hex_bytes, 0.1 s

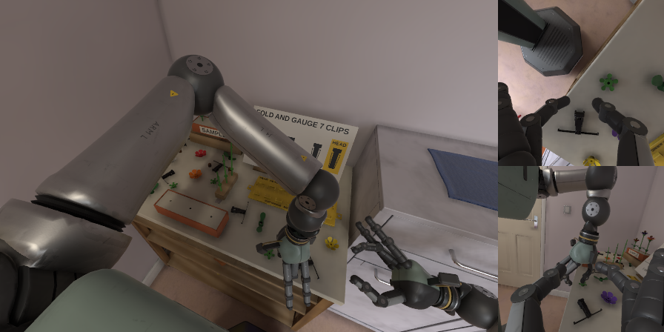R 242 459 155, -95 -11 29, 31 -22 93, 44, tips 0 -32 145, 23 103 129, 0 30 147, -23 103 129. L 98 582 205, -9 99 -7, -19 5 98, 33, tips 0 26 145, 23 -103 129, 0 -25 146, -23 -103 129. Base. Head 23 44. Camera 1415, 0 70 72, 100 0 0

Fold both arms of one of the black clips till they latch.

800800800800800800A668008008008008008008008008008008008007617F881E8048017E3BBB800800800800800800800800800800800800800800800800800
